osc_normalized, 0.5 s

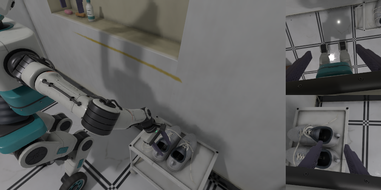R 335 -650 593, 18 -46 -87, -97 3 -22, 62. L 371 -36 1159, 0 0 -100, 0 -100 0, 128. Camera -82 -806 1369, 59 44 -68, 61 -79 2

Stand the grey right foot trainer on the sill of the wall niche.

[0.017, -0.072, -0.157, -0.013, -0.028, -0.096, 0.03, 0.000, 0.000, 0.000, 0.000, 0.000, 0.000, -1.00]
